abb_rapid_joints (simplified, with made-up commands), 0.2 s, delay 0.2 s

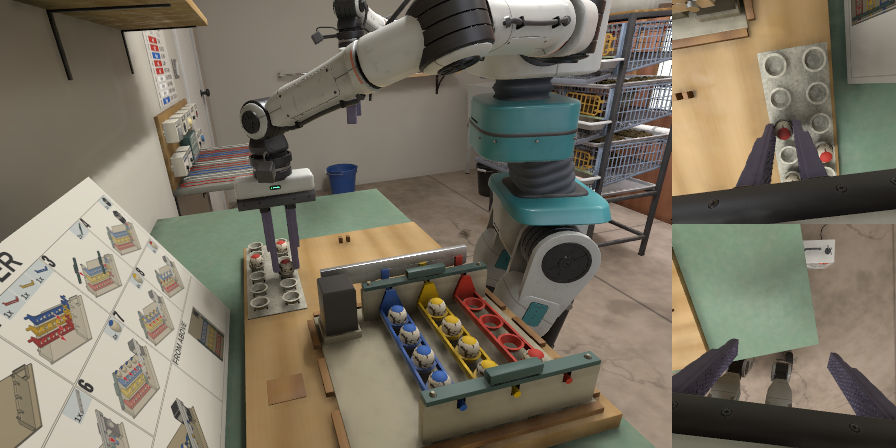R joints 95 28 -79 101 -83 102 -106, 430 -95 247, 0 0 -100, 0 -100 0, 128. L joints 94 51 -114 77 -82 70 -46, 525 372 55, 0 0 -100, 94 34 0, 25. Torso joints 385. Base. Camera 323 987 396, 15 -91 -39, -99 -13 -7
T_ROB_R: MoveAbsJ [95.0,28.3,-78.8,101.1,-82.9,102.4,-105.9], v10, fine, tool0;
T_ROB_R: g_MoveTo 128.0;
T_ROB_L: MoveAbsJ [93.7,50.8,-114.4,76.9,-82.5,69.9,-45.6], v10, fine, tool0;
T_ROB_L: g_MoveTo 24.8;
Set_torso [385.5];
Set_base [0.0,0.0,0.0];

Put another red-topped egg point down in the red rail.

T_ROB_R: MoveAbsJ [95.0,28.3,-78.8,101.2,-82.9,102.4,-105.9], v10, fine, tool0;
T_ROB_L: MoveAbsJ [103.5,57.4,-113.9,85.3,-81.5,78.4,-44.4], v300, fine, tool0;
T_ROB_L: g_MoveTo 21.8;
